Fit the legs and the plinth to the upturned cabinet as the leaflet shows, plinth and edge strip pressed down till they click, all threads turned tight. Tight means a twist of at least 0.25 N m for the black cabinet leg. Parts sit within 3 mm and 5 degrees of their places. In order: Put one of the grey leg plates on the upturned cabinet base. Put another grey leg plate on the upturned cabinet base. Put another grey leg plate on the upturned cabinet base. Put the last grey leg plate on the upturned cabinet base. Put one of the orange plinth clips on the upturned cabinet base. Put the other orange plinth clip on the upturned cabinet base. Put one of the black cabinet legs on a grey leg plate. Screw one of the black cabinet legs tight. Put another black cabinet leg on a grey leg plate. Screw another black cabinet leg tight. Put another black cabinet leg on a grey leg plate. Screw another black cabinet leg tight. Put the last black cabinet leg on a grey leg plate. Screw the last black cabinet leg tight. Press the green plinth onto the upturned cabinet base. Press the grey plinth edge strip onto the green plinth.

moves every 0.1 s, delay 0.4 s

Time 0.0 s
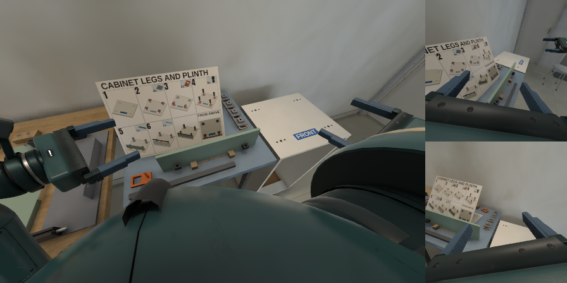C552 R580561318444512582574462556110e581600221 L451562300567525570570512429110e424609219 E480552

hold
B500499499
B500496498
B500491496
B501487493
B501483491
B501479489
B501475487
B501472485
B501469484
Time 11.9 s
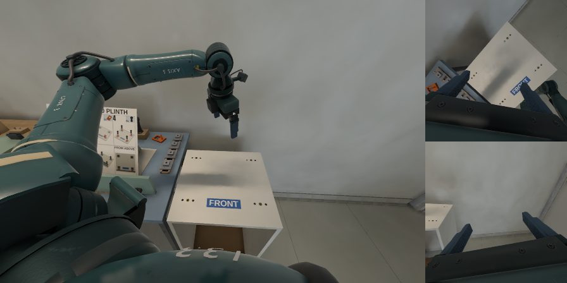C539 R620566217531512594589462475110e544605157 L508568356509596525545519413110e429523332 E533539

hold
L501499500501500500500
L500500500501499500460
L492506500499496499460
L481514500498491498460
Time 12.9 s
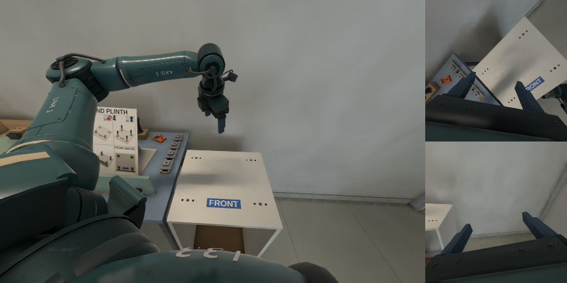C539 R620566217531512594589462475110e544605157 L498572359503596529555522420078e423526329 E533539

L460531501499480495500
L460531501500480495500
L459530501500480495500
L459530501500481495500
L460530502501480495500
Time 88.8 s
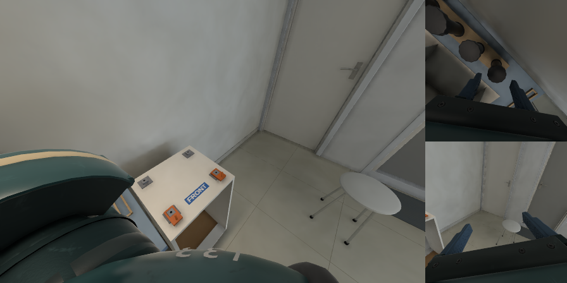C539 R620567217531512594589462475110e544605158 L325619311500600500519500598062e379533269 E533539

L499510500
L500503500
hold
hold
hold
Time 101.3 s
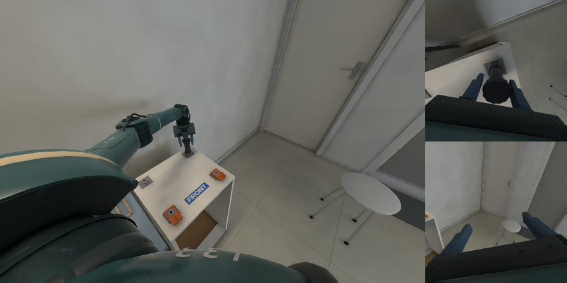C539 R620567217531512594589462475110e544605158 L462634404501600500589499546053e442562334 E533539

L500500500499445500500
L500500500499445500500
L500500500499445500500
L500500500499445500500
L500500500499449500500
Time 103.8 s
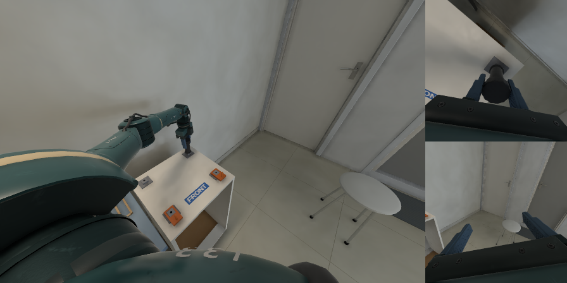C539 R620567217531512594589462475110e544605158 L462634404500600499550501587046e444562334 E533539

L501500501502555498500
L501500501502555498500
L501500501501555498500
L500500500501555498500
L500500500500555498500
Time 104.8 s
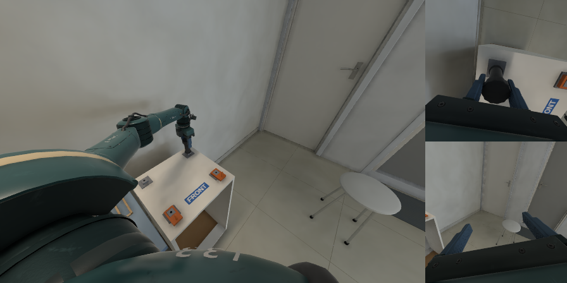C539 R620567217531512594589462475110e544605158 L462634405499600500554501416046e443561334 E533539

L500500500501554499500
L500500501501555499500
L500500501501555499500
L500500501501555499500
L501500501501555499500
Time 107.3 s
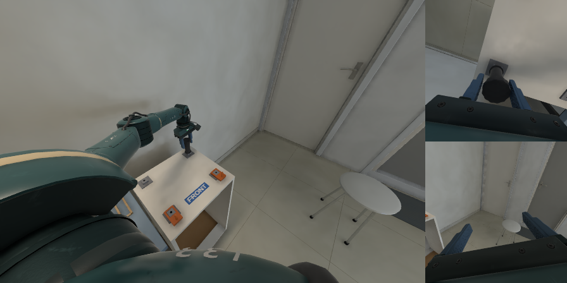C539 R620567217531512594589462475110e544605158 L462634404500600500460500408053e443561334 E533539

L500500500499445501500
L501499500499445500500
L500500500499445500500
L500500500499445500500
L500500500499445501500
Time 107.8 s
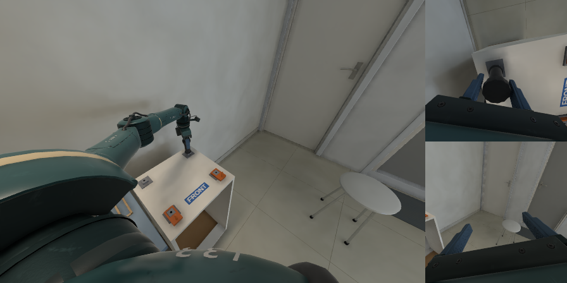C539 R620567217531512594589462475110e544605158 L462634404500600500558500418053e443561334 E533539

L500500500499445501500
L500500500500446500500
L500500500500445500500
L499500500499444500500
L501500500499445500500
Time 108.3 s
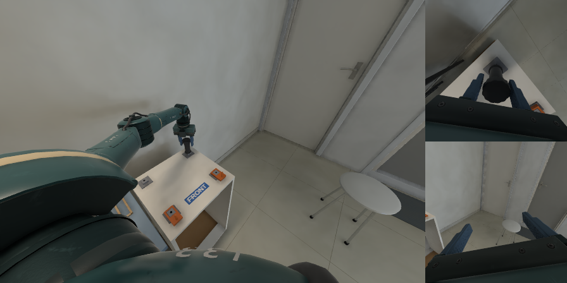C539 R620567217531512594589462475110e544605158 L462634405500600499600500507053e443561334 E533539

L500500500499445500500
L500500500499445500500
L500500500499444500500
L500500499499445500500
L500499499499445500500
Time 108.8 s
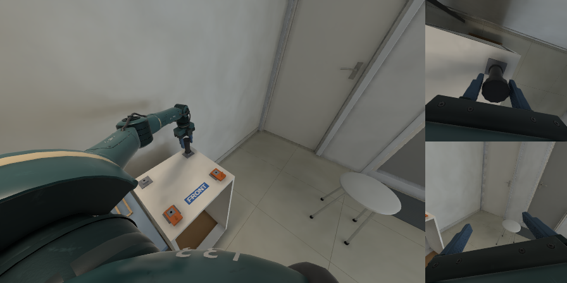C539 R620567217531512594589462475110e544605158 L462634405500600500546499589053e442562334 E533539

L500499500498445500500
L500500500498445500500
L500500500499457500500
L499500500500480501500
L500500500500495500500
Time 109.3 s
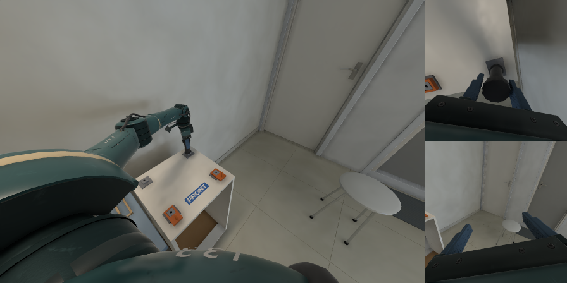C539 R620567217531512594589462475110e544605158 L462634404500600500447500585053e442562334 E533539

L501500500
L500500500500500500488
hold
hold
hold
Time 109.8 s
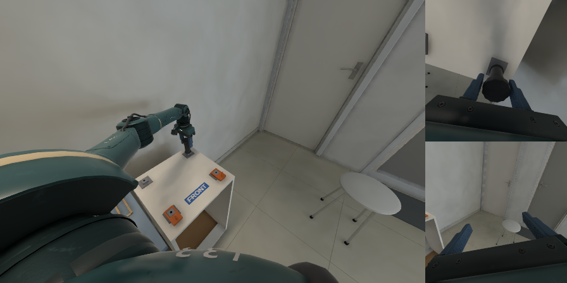C539 R620567217531512594589462475110e544605158 L462634404500600500419500558053e442562334 E533539

L500500500500512500500
L500500500501534500494
L500500500501549500500
L500500500501554500500
L500500500501555500500
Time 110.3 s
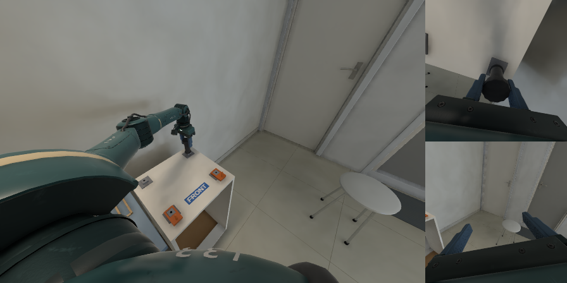C539 R620567217531512594589462475110e544605158 L462634404500600500423500564046e442562334 E533539

L500500501502555499500
L500500501502555499500
L500500501502555499500
L500500501502555499500
L500500501502554499500
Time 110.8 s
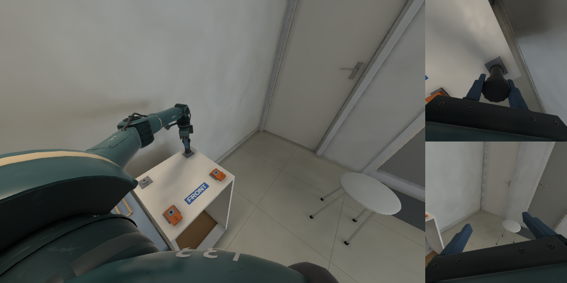C539 R620567217531512594589462475110e544605158 L462634404500600499510501600046e443561334 E533539

L500500501502554499500
L500500501502555498500
L500500501502555498500
L501500501502555498500
L501500501501555498500
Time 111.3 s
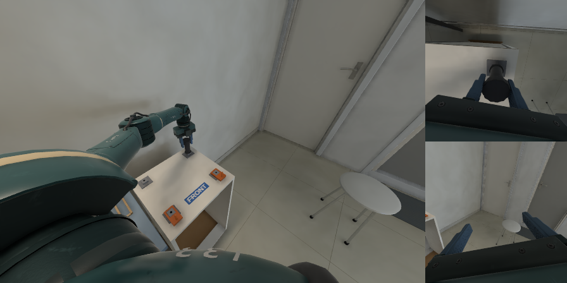C539 R620567217531512594589462475110e544605158 L462634404499600498590502543046e444561334 E533539

L501500501501555498500
L501500501501554498500
L500500500501554498500
L500500500500554498500
L500500500500555499500
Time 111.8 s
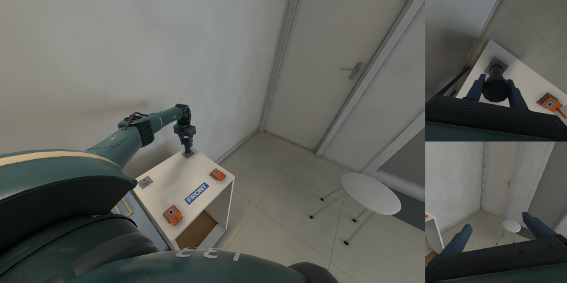C539 R620567217531512594589462475110e544605158 L462634404499600500583501445046e443561334 E533539

L501500500500555499500
L501500500501556499500
L501500500501555499500
L500500501501554499500
L500500501501555499500
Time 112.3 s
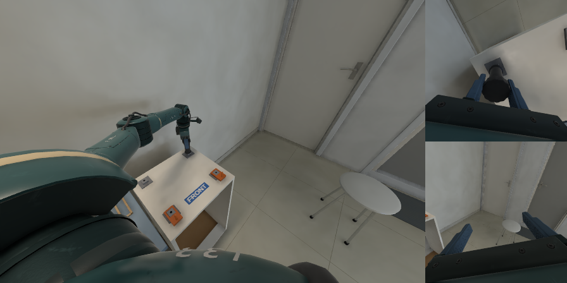C539 R620567217531512594589462475110e544605158 L462634404499600500497500400046e443561334 E533539

L500500501502555499500
L501500501502554499500
L501500501502555499500
L501500501501543499500
L500500500501522499500
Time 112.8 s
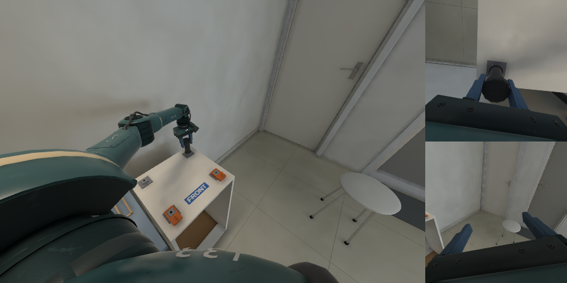C539 R620567217531512594589462475110e544605158 L462634404499600499413499451046e443561334 E533539

hold
hold
hold
L501500500500500499510
L501500500500500499507
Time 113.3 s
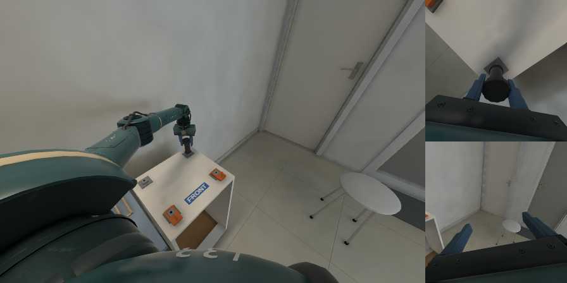C539 R620567217531512594589462475110e544605158 L462634404499600500400499508046e443560334 E533539

hold
L499500500
L499500500500487499500
L500500500499466500500
L500500500499451500500
L501499500499446500500
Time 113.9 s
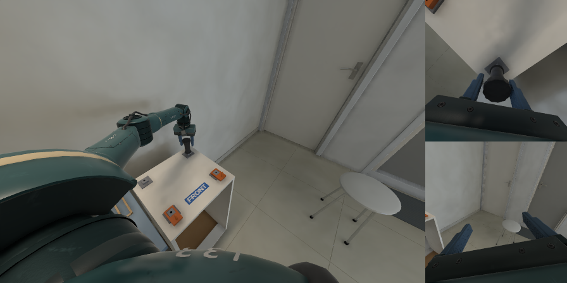C539 R620567217531512594589462475110e544605158 L462634404499600500400499509053e442561334 E533539

L499500500499445500500
L500500500499444500500
L500500500499445501500
L500500500499445501500
L500500500500445500500
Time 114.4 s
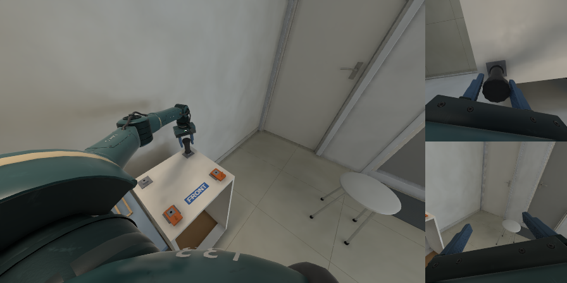C539 R620567217531512594589462475110e544605158 L462634404500600500421500439053e443561334 E533539

L500500500500445500500
L499500500499445500500
L501500500499445500500
L501500500499445500500
L500500500499445500500
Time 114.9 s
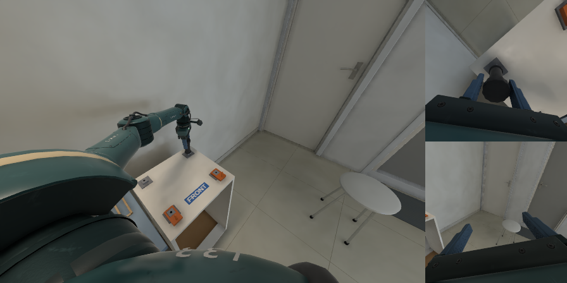C539 R620567217531512594589462475110e544605158 L462634404500600500512500401053e442561334 E533539

L500500500499445500500
L500500500499445501500
L500500500499445501500
L500500500499445500500
L499500500499445500500
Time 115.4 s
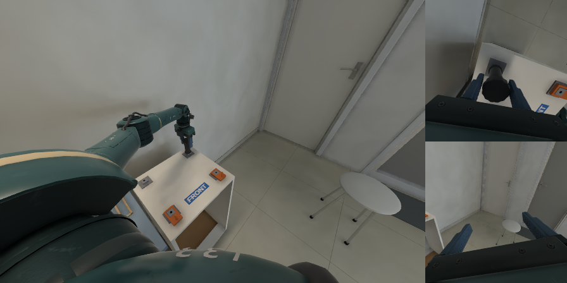C539 R620567217531512594589462475110e544605158 L462634404500600500591500458053e443561334 E533539

L499500500499445500500
L500500500499446501500
L500500500499445501500
L501500500499445500500
L500500500499445500500
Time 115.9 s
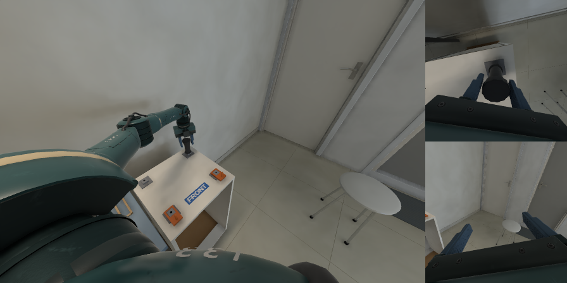C539 R620567217531512594589462475110e544605158 L462634404500600500582500557053e443561334 E533539

L500500500499445500500
L500500500499444500500
L499501500499445501500
L500501500499445501500
L501500500499457500500
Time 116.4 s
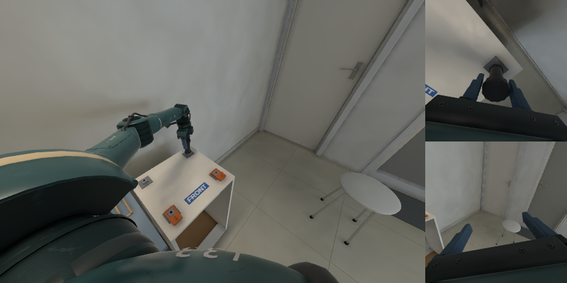C539 R620567217531512594589462475110e544605158 L462634405500600500494500600053e443562334 E533539

L500500499500480500500
L500500499500495500500
L499500500
L500499501500500500488
hold
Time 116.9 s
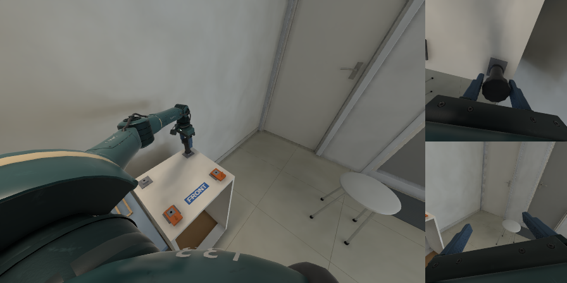C539 R620567217531512594589462475110e544605158 L462634405500600500418500558053e443562334 E533539

L500500500
hold
L500500500500513500500
L500500500501534500493
L500500500501550500504
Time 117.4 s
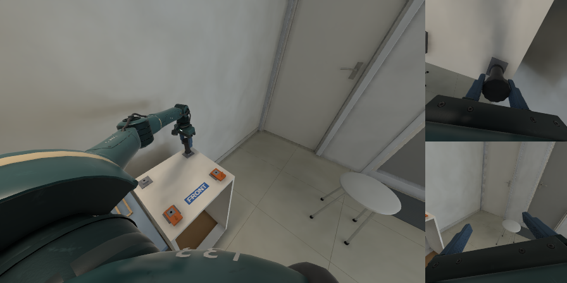C539 R620567217531512594589462475110e544605158 L462634405500600500418500557046e443562334 E533539

L500500500501555500500
L500500500501555499500
L500500500502555499500
L500500501502555499500
L500500501502555500500
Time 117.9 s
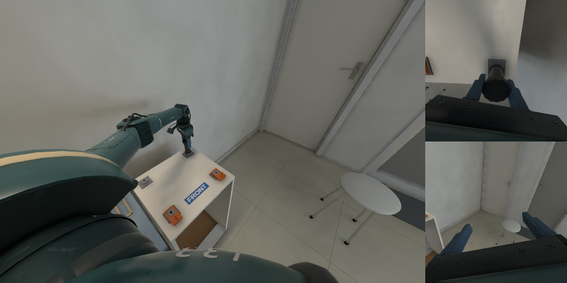C539 R620567217531512594589462475110e544605158 L462634404500600500459500591046e443562334 E533539

L500500501502555499500
L500500501502556499500
L500500501502555499500
L500500501502554498500
L500500501502555498500
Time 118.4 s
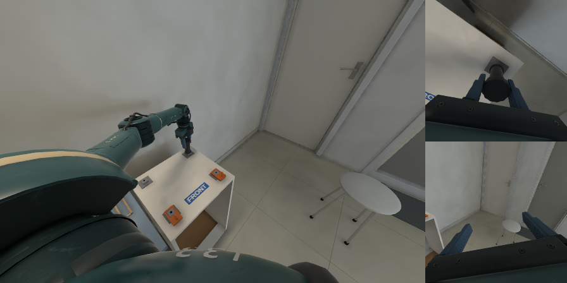C539 R620567217531512594589462475110e544605158 L462634404499600499556501583046e444561334 E533539

L500500501501555498500
L500500501501555498500
L501500501501555498500
L501500501501555498500
L501500501500555498500
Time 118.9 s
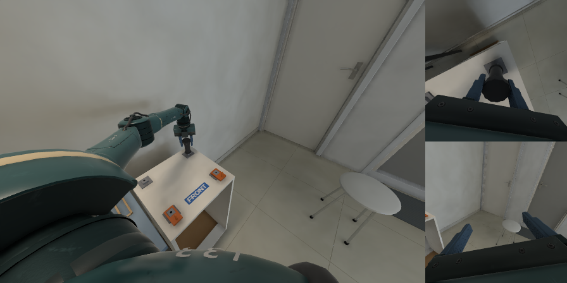C539 R620567217531512594589462475110e544605158 L462634404499600500600501495046e443561334 E533539

L501500501500555499500
L501500501500555499500
L501500500500554499500
L501500500501555499500
L501500500501555499500
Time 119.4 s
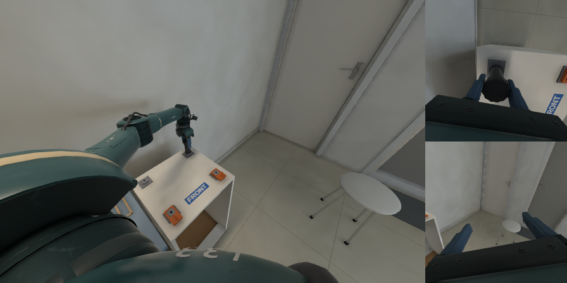C539 R620567217531512594589462475110e544605158 L462634405499600500546500411046e443561335 E533539

L501500501501555499500
L501500501501555499500
L501500501501556499500
L501500500501555498500
L501500500501555498500
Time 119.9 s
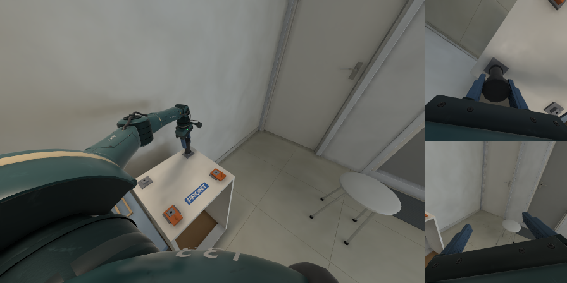C539 R620567217531512594589462475110e544605157 L462634404499600499449499414046e443561334 E533539

L501500500501543498500
L501500500501520498500
hold
L500500500500501499500
hold
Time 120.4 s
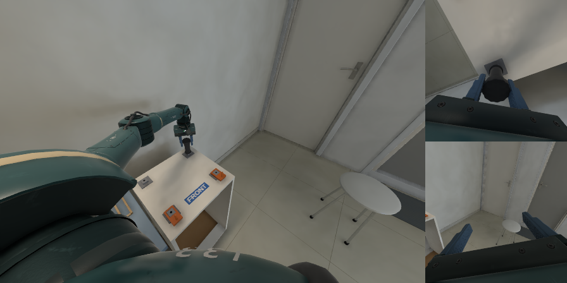C539 R620567217531512594589462475110e544605158 L462634404499600499400498498046e443560335 E533539

hold
L500500500500500499510
L500500500500500499507
L500500500
hold
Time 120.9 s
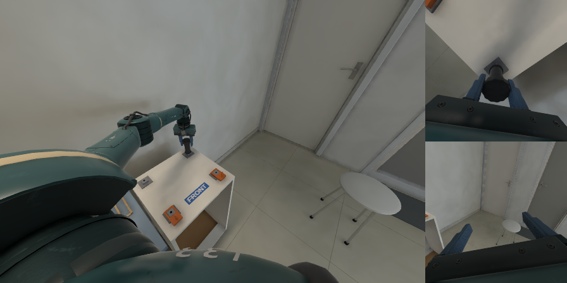C539 R620567217531512594589462475110e544605158 L462634404499600500400499509046e443561335 E533539

L500500500500487499500
L500500500499466500500
L500500500499452500500
L501500500499447500500
L499500500499446500500
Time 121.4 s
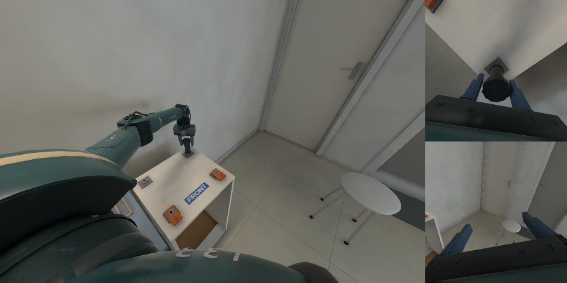C539 R620567217531512594589462475110e544605158 L462634405500600500400500506053e443561334 E533539

L500500500499446500500
L500500500499446500500
L500500500499446501500
L500500500499446501500
L500500500500447500500
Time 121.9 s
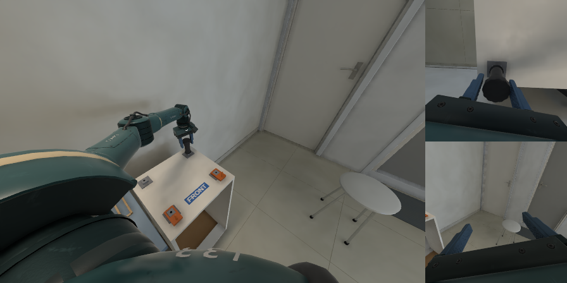C539 R620567217531512594589462475110e544605158 L462634405500600500433500425053e443561334 E533539

L500500500500446500500
L500500500499446500500
L500500500499446500500
L500500500499447500500
L500500500499447500500
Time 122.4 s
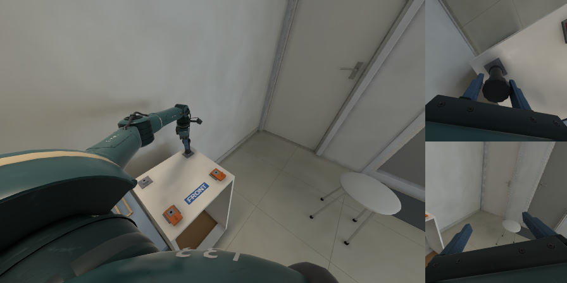C539 R620567217531512594589462475110e544605158 L462634404500600500528500404053e443561334 E533539

L500500500499447501500
L500500500499446501500
L500500500499446500500
L500500500499446500500
L500500500499446500500
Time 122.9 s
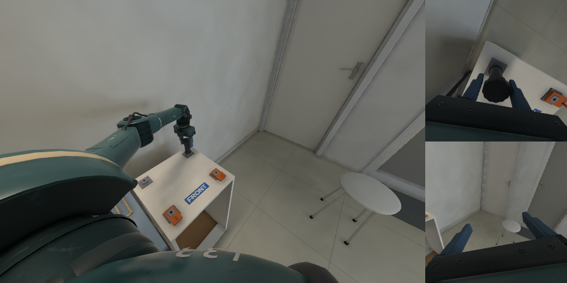C539 R620567217531512594589462475110e544605158 L462634404500600500596500472053e443561334 E533539

L501500500499446500500
L500500500499446501500
L500500500499446501500
L500500500499446500500
L500500500499447500500
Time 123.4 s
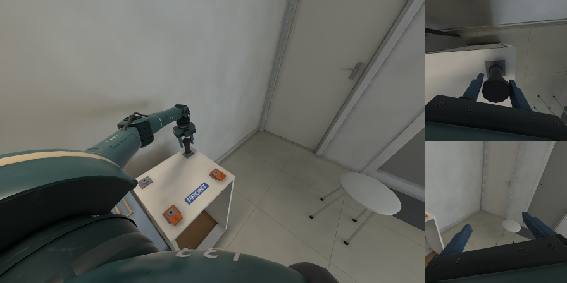C539 R620567217531512594589462475110e544605158 L462634404501600500575500566053e443561334 E533539

L500500500499446500500
L500500500500458500500
L499501499500480500500
hold
L500500500
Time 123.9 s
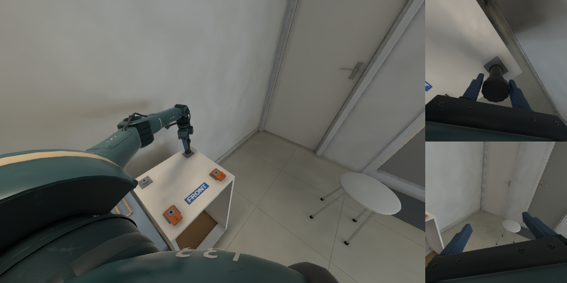C539 R620567217531512594589462475110e544605158 L462634405500600500484500599053e443561334 E533539

L501500500500500500484
L501500500
L500500500
hold
L500500500500513500500
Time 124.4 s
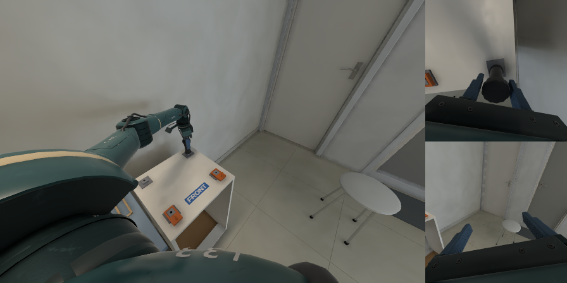C539 R620567217531512594589462475110e544605158 L462634404500600500457500590053e442562334 E533539

L500500500500534500500
L500500500501548500500
L500500500501552500500
L500500500501553500500
L500500501502554500500
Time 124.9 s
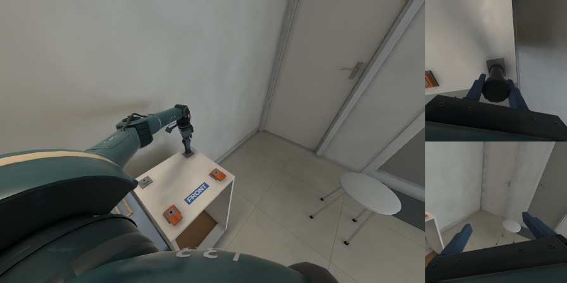C539 R620567217531512594589462475110e544605158 L462635404500600500470500596046e443562334 E533539

L500500501502554499500
L500500501502554499500
L500500501502554499500
L500500501502554498500
L500500501502554498500
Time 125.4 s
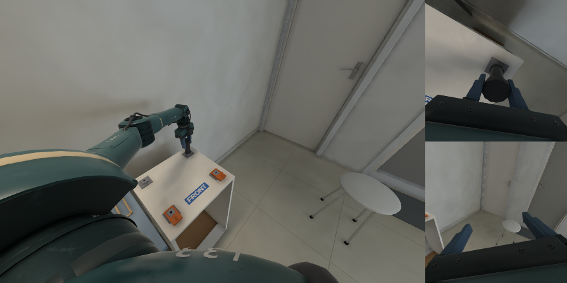C539 R620567217531512594589462475110e544605158 L462635404499600499562501578046e444561334 E533539

L501500501502553497500
L501500501501553497500
L501500501501553497500
L501500501501553497500
L501500501500554498500
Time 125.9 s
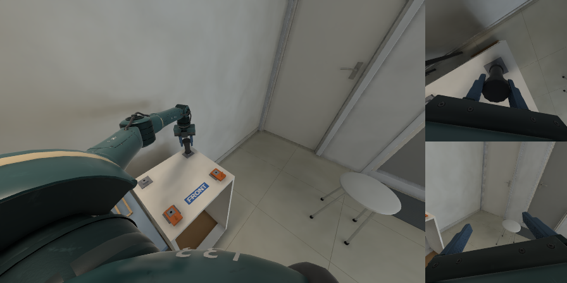C539 R620567217531512594589462475110e544605158 L462635404498600499599502489046e444561334 E533539

L501500500500554498500
L501500500500554498500
L501500500500554499500
L501500500500553499500
L501500500500554499500
